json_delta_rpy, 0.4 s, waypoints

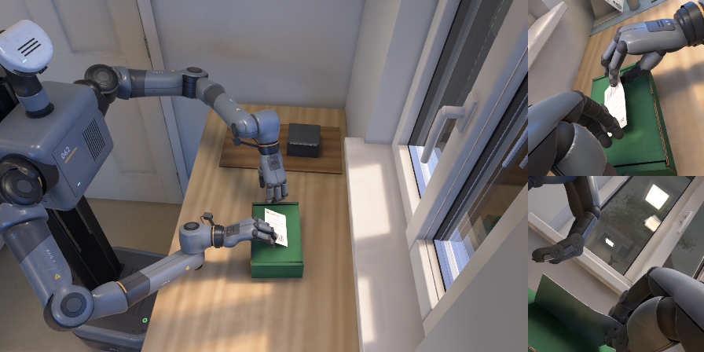R 662 -52 931, 77 17 -61, 60 15 79, 0, tips 17 42 123, 24 53 125, 6 54 124, -13 49 121. L 625 91 958, -13 6 -99, -56 82 12, 42, tips 17 -18 123, 26 -76 125, 6 -76 124, -15 -77 121. Base. Camera 766 -683 1896, -13 66 -74, 98 19 0

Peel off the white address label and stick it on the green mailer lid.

{"right": {"position": {"x": 0.4, "y": -0.5, "z": -0.1}, "thumb": {"thumb_x": 2.8, "thumb_y": 11.9, "thumb_z": -4.7}, "index": {"index_x": -1.0, "index_y": -9.7, "index_z": -3.9}, "middle": {"middle_x": 0.0, "middle_y": -4.4, "middle_z": -2.5}, "ring": {"ring_x": -0.1, "ring_y": -0.4, "ring_z": 0.0}}, "left": {"position": {"x": 2.2, "y": -3.8, "z": -0.7}, "thumb": {"thumb_x": 0.1, "thumb_y": 0.3, "thumb_z": 0.0}, "index": {"index_x": 0.4, "index_y": -0.2, "index_z": 0.2}, "middle": {"middle_x": 0.0, "middle_y": -0.1, "middle_z": -0.2}, "ring": {"ring_x": -0.5, "ring_y": -0.6, "ring_z": 0.0}}}
